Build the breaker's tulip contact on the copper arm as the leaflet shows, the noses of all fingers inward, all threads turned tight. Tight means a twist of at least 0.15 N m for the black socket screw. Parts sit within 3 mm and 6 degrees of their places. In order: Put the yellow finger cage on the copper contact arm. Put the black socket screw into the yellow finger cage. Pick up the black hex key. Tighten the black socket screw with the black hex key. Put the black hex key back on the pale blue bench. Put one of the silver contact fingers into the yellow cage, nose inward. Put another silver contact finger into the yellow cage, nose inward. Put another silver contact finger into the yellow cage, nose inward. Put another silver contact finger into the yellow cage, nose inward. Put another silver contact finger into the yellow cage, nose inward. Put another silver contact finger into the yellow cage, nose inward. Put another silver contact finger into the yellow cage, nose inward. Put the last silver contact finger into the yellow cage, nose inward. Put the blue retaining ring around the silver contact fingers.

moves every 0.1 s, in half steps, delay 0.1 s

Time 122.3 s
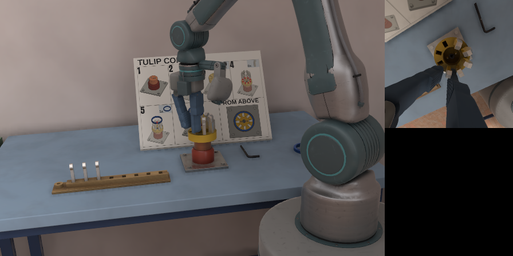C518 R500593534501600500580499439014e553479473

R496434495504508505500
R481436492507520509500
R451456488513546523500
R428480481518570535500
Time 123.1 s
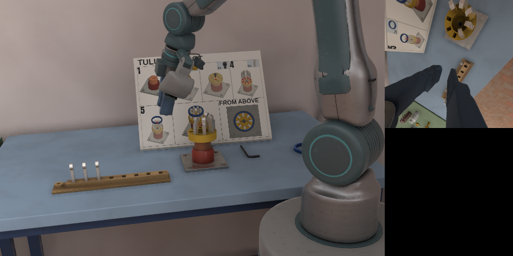C518 R479578529474594522516527405017e562475460

R404508469474590533500
R403514467465592527500
R406520467460590514500
R414522466457584502500
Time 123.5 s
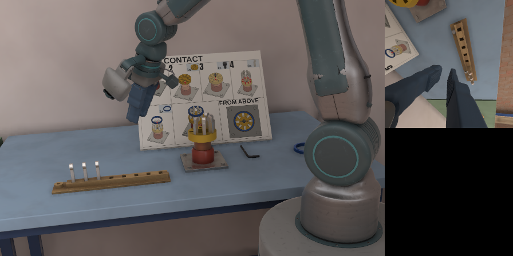C518 R458580523469592523447504416017e553477463

R422526467459582489500
R427528468462580480500
R435538472468572476500
R451548477477558477500
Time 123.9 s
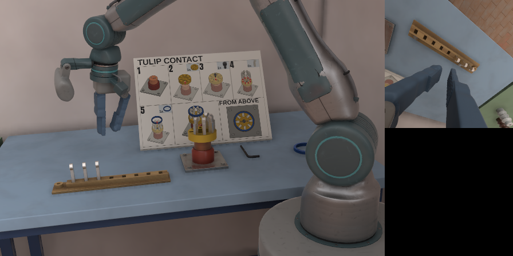C518 R440587516490599508407494463017e530486471

R472564483486536485500
R491576492
R502576498500504502500
R504564499
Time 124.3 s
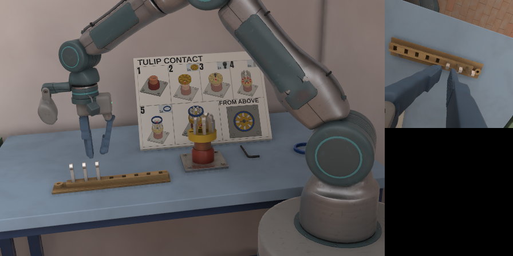C518 R435602513501600500401501485017e514497477

R504544499
R506526499500498500500
R506510501
hold
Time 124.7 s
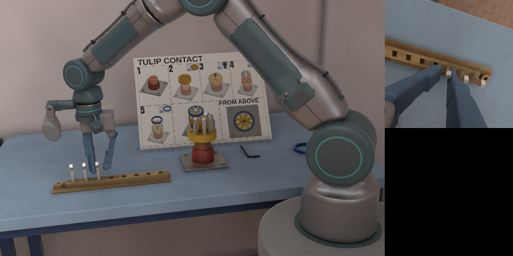C518 R436611513500600500401500485017e511500478

hold
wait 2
R502496498500500500483
hold
hold
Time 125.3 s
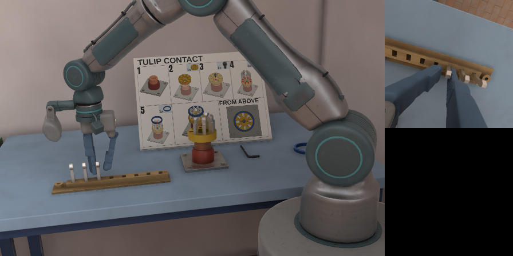C518 R436611514500600500401500485017e511500479

hold
hold
hold
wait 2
R500476498
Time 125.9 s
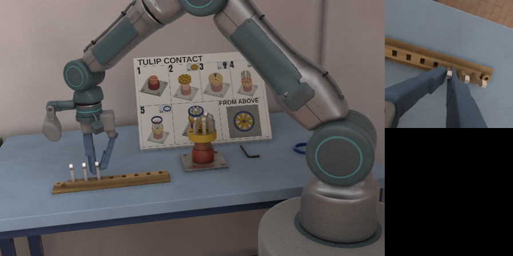C518 R436611514500600500401500485007e511500479

R502450498
R506410499502498502500
R514384504505492507500
R538384520515470520500
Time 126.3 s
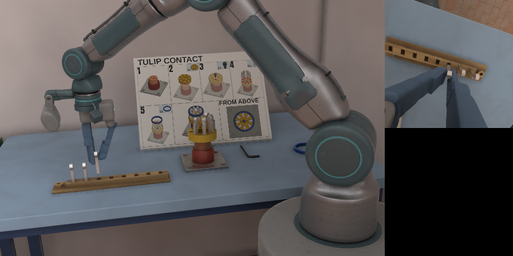C518 R436601514500600500401500485007e515496477

R565402535529448531500
R585416542538438531500
R592430545542434525500
R603454549541426506500
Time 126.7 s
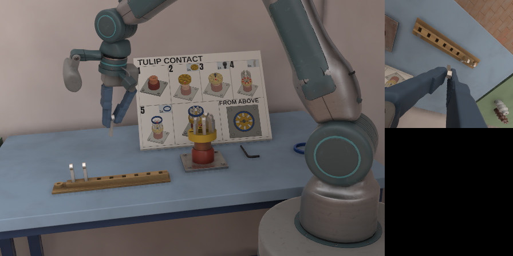C518 R448579520477596515413487452007e540481468

R616474553538420488500
R619490551526420472500
R616500545510424459500
R609508539492428451500
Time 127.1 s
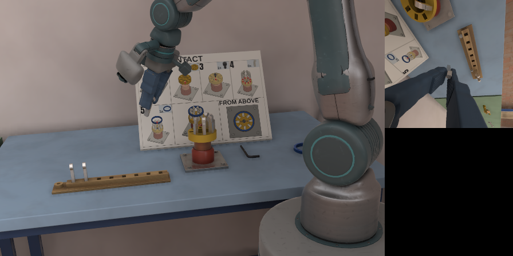C518 R472572531469592524455508411007e560476461

R602512534481434449500
R580522525479448458500
R554536515482464472500
R528550505489482483500
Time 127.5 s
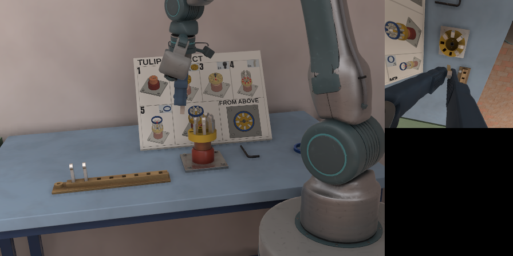C518 R493576539493600505504505400007e556477469

R510558501497494494500
R502542498
R502520498
R502506498
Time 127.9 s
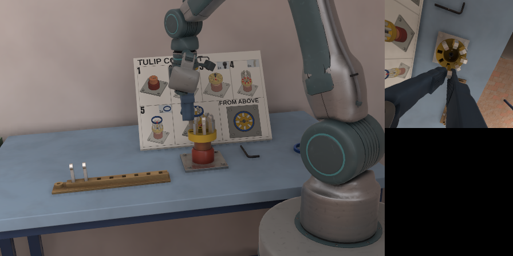C518 R496587540500600500513499401007e551480475

hold
hold
hold
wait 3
R502498498500500498500
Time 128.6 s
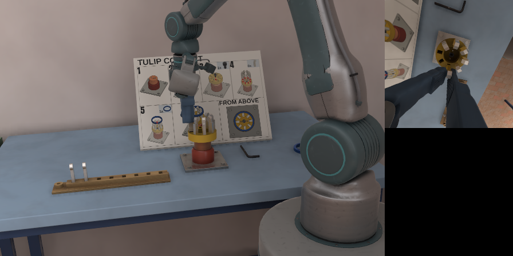C518 R496588540500600500513500401007e551480476

R502500498
R502502498
R502504498
R502508498
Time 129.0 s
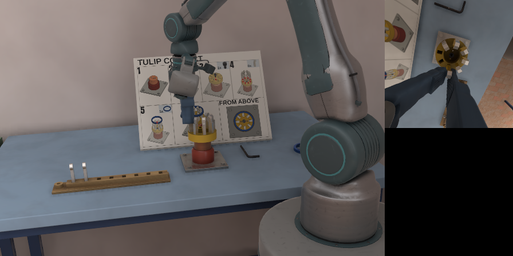C518 R496589540501600500513500401007e551480476

R502514498
R500514498500500500500
R500508498
R500504498
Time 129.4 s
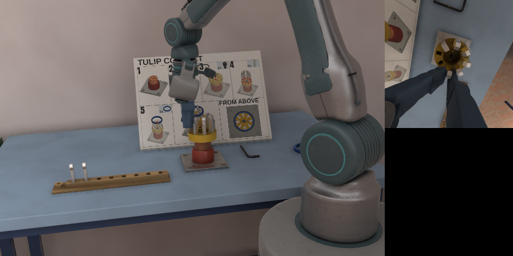C518 R496592540502600499513499401007e550481477

R502502498
hold
R500500498
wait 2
R500500498500500500510
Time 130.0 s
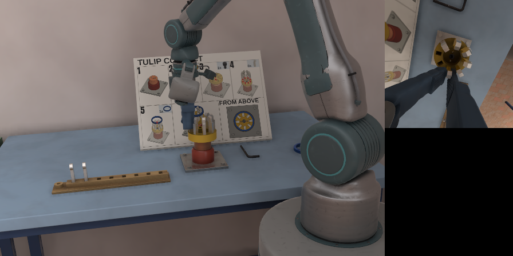C518 R496593540501600500513500401007e549481478

R500500498500500500507
hold
hold
hold
hold
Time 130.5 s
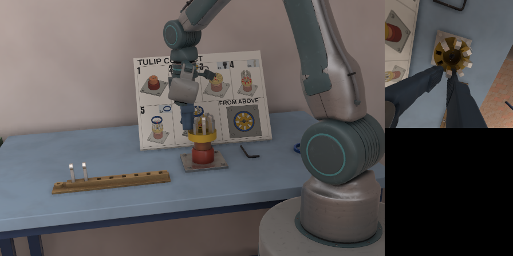C518 R496593540502600500513499401014e549481478

hold
hold
R502474496500500502503
R502450496
R493434493504506504500
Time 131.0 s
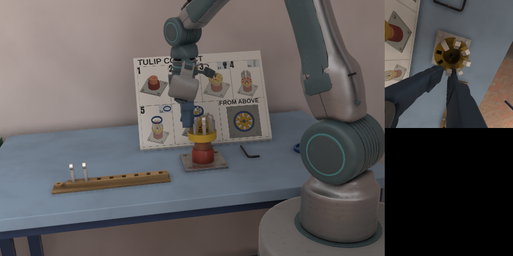C518 R496590540501600499513499401014e550480477

R475436489509516511500
R440454480517536526500
R410478471523556540500
R396490464518564546500
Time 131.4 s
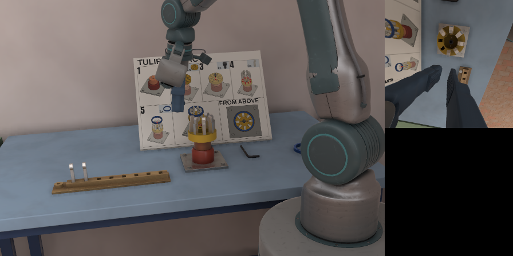C518 R484579536485598513486511402017e556477467

R392494460509566547500
R387502457494568540500
R381510451482570532500
R380518450470570517500
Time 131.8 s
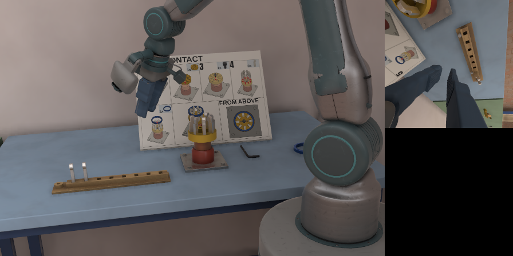C518 R462579528469592524443502418017e554477464

R387524449463568502500
R396530449460568485500
R405536452460564474500
R420546458467554470500
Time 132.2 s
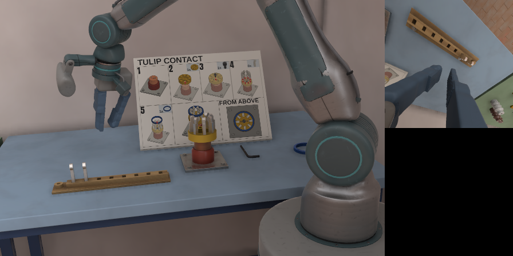C518 R438584518483598513409489459017e533484470

R441556467477542474500
R470568481487524485500
R493578493
R504574499
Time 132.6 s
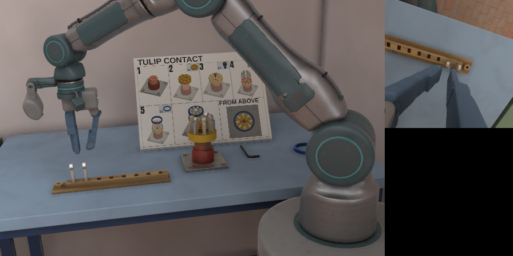C518 R427598512501600500401501485017e510500477

R504562499500500502500
R504540501
R506522501
R506506499
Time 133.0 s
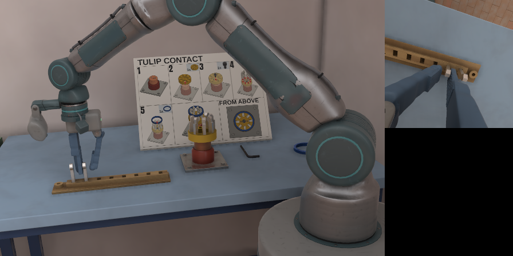C518 R427611512500600500401500485017e506504478

hold
hold
R502498498500500500483
hold
hold
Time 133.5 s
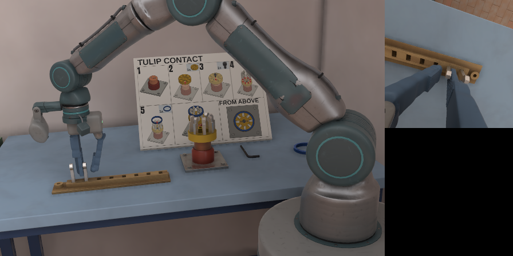C518 R428611512500600500401500485017e506504479

hold
hold
hold
hold
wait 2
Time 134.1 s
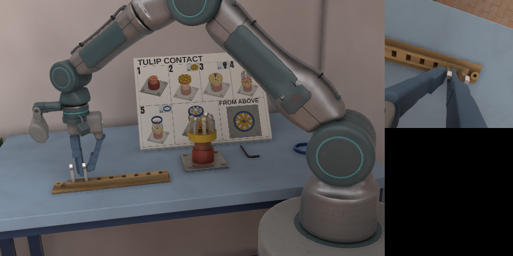C518 R428612512500600500401500485007e506504479

hold
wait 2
R500480498
R500458498
R502420500
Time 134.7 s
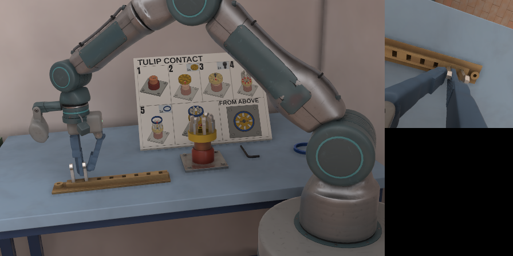C518 R428610512500600500401500485007e507504478

R510390503501498504500
R532388517510490516500
R560406533520480527500
R578420543527474533500
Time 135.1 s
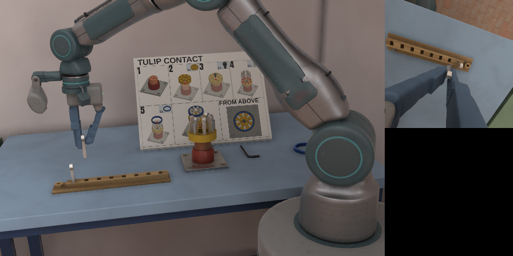C518 R430591514495600503402496482007e516495475

R587428549531472532500
R593444551530472523500
R600458554528472513500
R607476556523470498500
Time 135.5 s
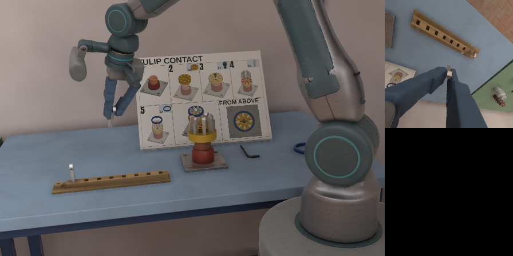C518 R448576525470593520411480459007e544480467

R614490556517470487500
R616502555505468474500
R618504551492468464500
R619508550477466455500
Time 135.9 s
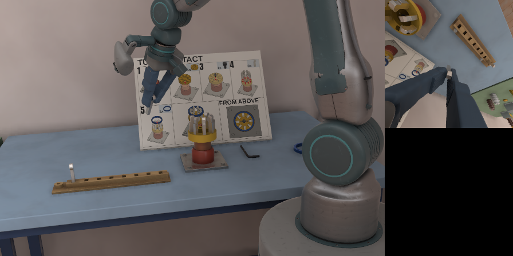C518 R472573537471593524422492438007e557476464

R615512546469468453500
R584526532476476465500
R546540515484488479500
R520550502494496489500
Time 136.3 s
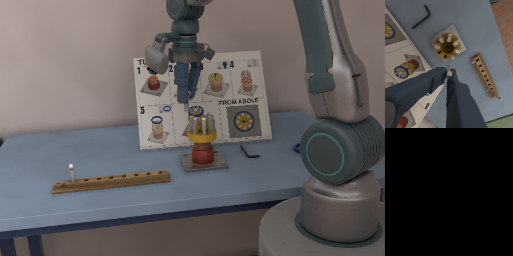C518 R495577547495600503437499422007e554479474

R507552499
R503538498
R502518499
R502506499
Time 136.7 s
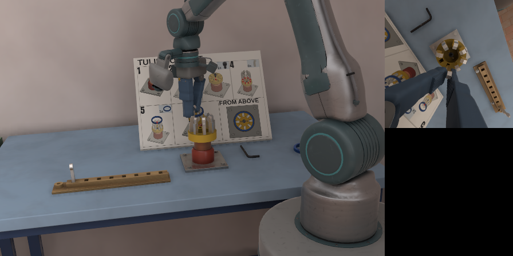C518 R497587547500600500439500421007e550481479

hold
hold
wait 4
R503498498497500500500
R503500498
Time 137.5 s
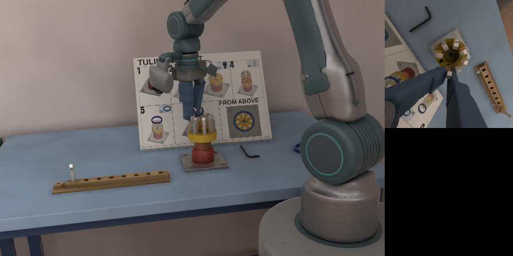C518 R497588547500600500439500421007e550481480

R503502500
R502504499
R503508498
R502514499
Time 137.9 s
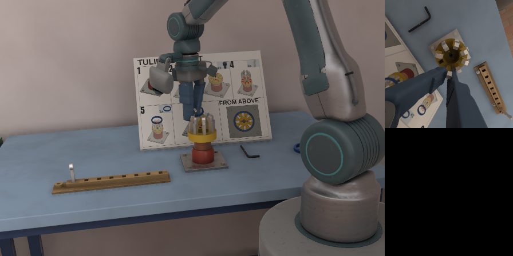C518 R497589547500600499439499421007e549482481

R502516499
R502510499
R502506499
hold
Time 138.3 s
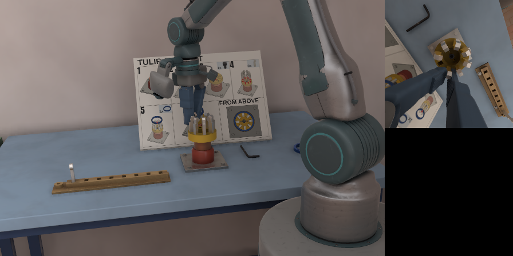C518 R498592547500600499439499421007e549482482

R502500499
hold
hold
R502500499500500500510
R502500499500500500507
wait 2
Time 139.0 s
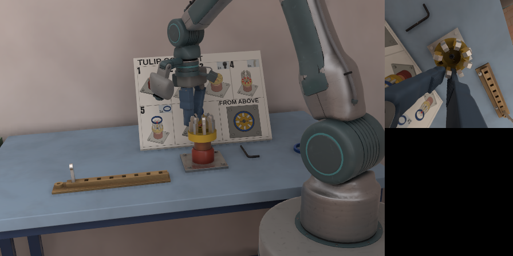C518 R497593547501600499439499421017e548482482

hold
hold
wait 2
R500472497500500500503
R498448494501500502500
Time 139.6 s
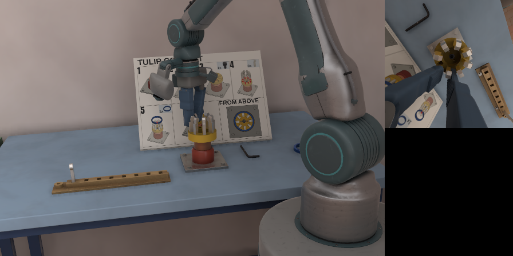C518 R497593547501600499439499421014e548482482

R485434491505504506500
R465434485510510513500
R425454471521520526500
R388478459529530541500
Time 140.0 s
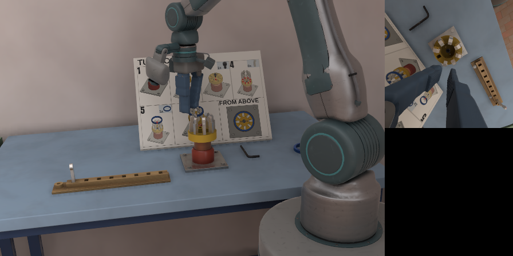C518 R493581546496600503436499423017e552480476

R373492449527534543500
R371496448516534539500
R372502446501532531500
R374510445489530521500
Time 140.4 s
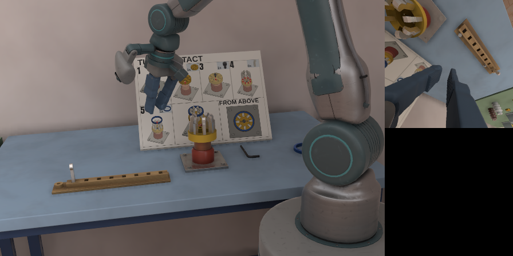C518 R467578536472593524421492440017e553478467

R375518442479530505500
R378524439473532491500
R383530440468532476500
R392536441465532468500
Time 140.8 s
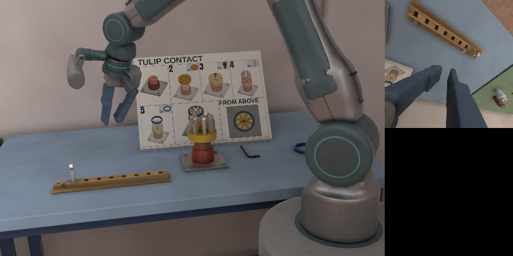C518 R440582524473595519409482462017e535484470

R411550450472526469500
R438562463481518474500
R471574481488510486500
R493582493
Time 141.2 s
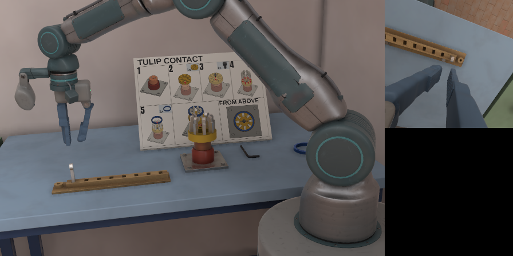C518 R420593514499600502401499484017e507503477

R504574499
R504562499
R504544499
R504524499
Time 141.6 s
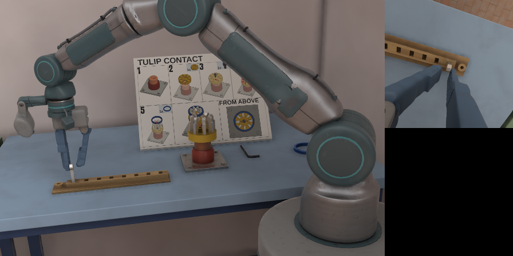C518 R419609513500600500401500485017e501509479

R504508499
hold
hold
hold
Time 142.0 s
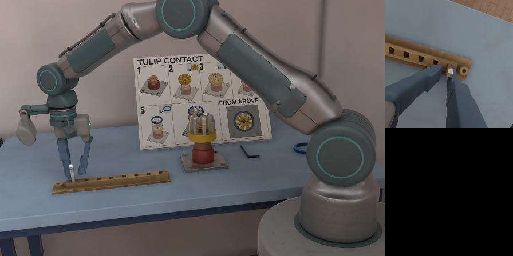C518 R419613513500600500401500485017e501510480

hold
hold
hold
R502496500
R502496502
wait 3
